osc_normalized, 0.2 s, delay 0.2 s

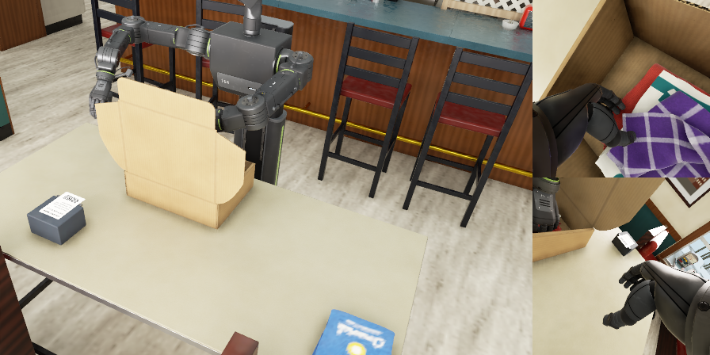R 439 -388 188, 0 1 -100, 97 25 0, 59, tips 13 4 105, 17 75 105, 3 75 106, -10 75 103, -23 76 91. L 475 -74 50, 10 55 -83, 15 82 56, 40, tips 12 -13 104, 18 -66 105, 3 -65 105, -11 -66 102, -23 -68 92. Base. Camera 1625 702 1031, -77 -28 -58, -41 91 9

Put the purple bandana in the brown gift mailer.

[0.000, 0.000, 0.000, 0.000, 0.000, 0.000, -0.45, 0.000, 0.000, 0.000, 0.000, 0.000, 0.000, 0.000, 0.000, 0.000, 0.000, 0.000, 0.000, 0.000, 0.000, 0.000, 0.001, 0.027, 0.001, 0.000, 0.000, 0.000, 0.00, 0.000, 0.000, 0.000, 0.000, 0.000, 0.000, 0.000, 0.000, 0.000, 0.000, 0.000, 0.000, 0.000, 0.000, 0.000, 0.000, 0.000, 0.000]
